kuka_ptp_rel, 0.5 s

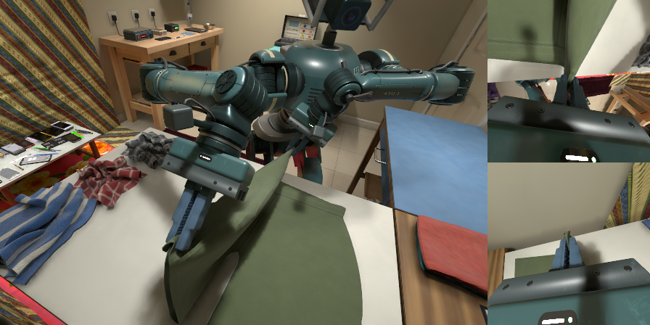R joints 118 75 -102 99 -125 85 -114, 521 -528 1007, 52 -52 -67, -71 -71 0, 5. L joints 105 -12 -88 86 118 -75 46, 261 -201 913, -26 -22 -94, -72 -60 34, 8. Torso joints 253. Base. Camera 705 -524 1275, -73 29 -62, 32 94 7

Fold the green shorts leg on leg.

R: PTP_REL {A1 0.65, A2 2.81, A3 0.36, A4 1.27, A5 -0.39, A6 0.73, A7 -0.96}
R: GRIP(6.8)
L: PTP_REL {A1 0.87, A2 -2.10, A3 -0.51, A4 -1.25, A5 1.05, A6 0.89, A7 -0.52}
L: GRIP(5.1)
SET_base({forward 7.5, left 7.3, turn_left 1.14})
